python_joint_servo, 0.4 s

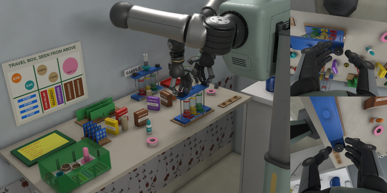R joints 113 18 -124 129 -58 -2 -153, 386 -88 1066, 7 -1 -100, 97 -21 7, 34, tips 0 -27 145, 23 25 147, 0 25 146, -23 24 147. L joints 102 27 -112 127 -66 -2 99, 388 81 1067, 0 -7 -100, -3 100 -7, 34, tips 0 26 144, 23 -24 147, 0 -25 147, -23 -25 146. Torso joints 900. Base. Camera -643 1193 1759, 68 -59 -42, -68 -73 -6
right.servo_j([1.967, 0.318, -2.156, 2.253, -1.019, -0.041, -2.667])
right.gripper.move(0.034)
right.move_thumb(0.000, -0.027, 0.145)
right.move_index(0.023, 0.025, 0.147)
right.move_middle(0.000, 0.025, 0.146)
right.move_ring(-0.023, 0.024, 0.147)
left.servo_j([1.788, 0.479, -1.959, 2.211, -1.153, -0.028, 1.724])
left.gripper.move(0.034)
left.move_thumb(0.000, 0.026, 0.144)
left.move_index(0.023, -0.024, 0.147)
left.move_middle(0.000, -0.025, 0.147)
left.move_ring(-0.023, -0.025, 0.146)
torso.move(0.900)
base.move(0.000, 0.000, 0.000)

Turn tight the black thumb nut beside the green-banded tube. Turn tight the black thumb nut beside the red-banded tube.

right.servo_j([1.982, 0.309, -2.165, 2.256, -1.006, -0.033, -2.644])
right.gripper.move(0.031)
right.move_thumb(0.000, -0.024, 0.145)
right.move_index(0.023, 0.021, 0.147)
right.move_middle(0.000, 0.022, 0.146)
right.move_ring(-0.023, 0.021, 0.147)
left.servo_j([1.791, 0.484, -1.961, 2.212, -1.152, -0.023, 1.707])
left.gripper.move(0.030)
left.move_thumb(0.000, 0.024, 0.144)
left.move_index(0.023, -0.021, 0.147)
left.move_middle(0.000, -0.022, 0.147)
left.move_ring(-0.023, -0.022, 0.146)
torso.move(0.899)
